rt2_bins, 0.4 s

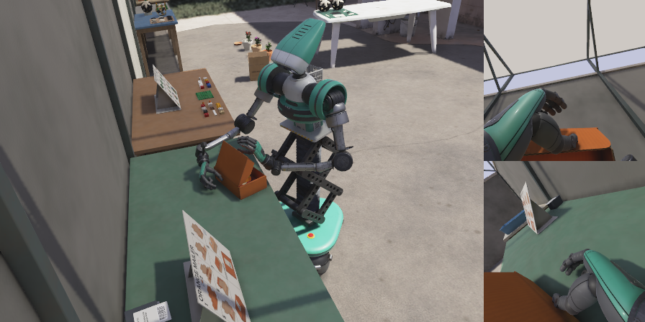R 585 -29 44, -34 84 -42, 94 30 -16, 45, tips 15 18 124, 24 77 125, 6 77 125, -10 40 66, -22 39 60. L 433 -16 209, 67 -73 14, -2 -20 -98, 54, tips 17 -15 124, 21 -83 125, 4 -83 125, -12 -84 121, -27 -86 110. Base. Camera 1322 1352 1122, -46 -71 -53, -81 59 -8

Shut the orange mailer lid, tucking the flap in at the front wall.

0 128 128 128 128 128 128 121 127 127 128 128 128 128 128 128 128 128 128 128 128 128 128 130 127 124 132 160 118 78 127 131 127 128 128 128 128 128 128 128 128 128 128 128 128 128 128 128
